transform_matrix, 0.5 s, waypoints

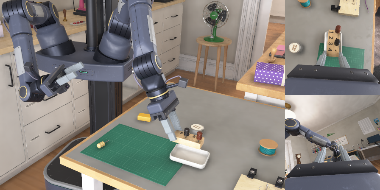R 529 234 1011, 6 86 51, 97 8 -24, 45. L 532 567 856, 5 45 -89, 99 -14 -1, 39. Camera 1397 751 1376, -86 -29 -41, -33 94 2
right matrix: 0.242 0.969 0.058 0.529 -0.511 0.076 0.856 0.234 0.825 -0.237 0.513 1.011; gripper: 0.045
left matrix: 0.130 0.990 0.052 0.532 0.880 -0.140 0.455 0.567 0.458 -0.013 -0.889 0.856; gripper: 0.039

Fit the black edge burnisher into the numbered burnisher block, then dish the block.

right matrix: 0.242 0.969 0.058 0.529 -0.511 0.077 0.856 0.234 0.825 -0.237 0.514 1.012
left matrix: 0.058 0.997 0.045 0.534 0.875 -0.072 0.478 0.579 0.480 0.012 -0.877 0.828; gripper: 0.000
